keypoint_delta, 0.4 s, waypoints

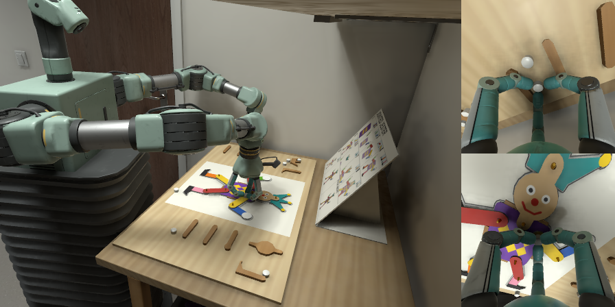R 70 525 771, 0 100 1, -36 1 -93, 10, tips 0 -13 132, 11 6 132, -12 7 132. L 110 533 1120, 1 100 0, -94 0 35, 20, tips 0 18 132, 15 -9 132, -15 -9 132. Base. Camera 547, 2 44 90, 100 -4 0

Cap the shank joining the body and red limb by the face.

R500512500495500490503500508t500516486i479488479m521487480 L500500500496501502505501499t500500500i500500500m500500500 B500500500
